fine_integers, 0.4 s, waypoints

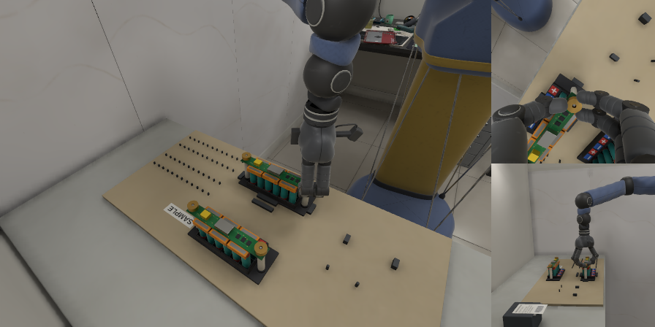R 740 -385 96, 0 0 -100, 92 40 0, 11, tips 0 -19 159, 15 14 160, -15 15 159. Base. Camera 1147 -312 529, -64 -37 -67, -46 88 -5
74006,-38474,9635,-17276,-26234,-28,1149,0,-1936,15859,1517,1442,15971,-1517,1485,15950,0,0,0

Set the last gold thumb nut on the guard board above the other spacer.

73932,-38262,9555,-25513,-18287,-44,0,0,-1497,15670,1517,1077,15825,-1517,893,15727,-1,2,-3
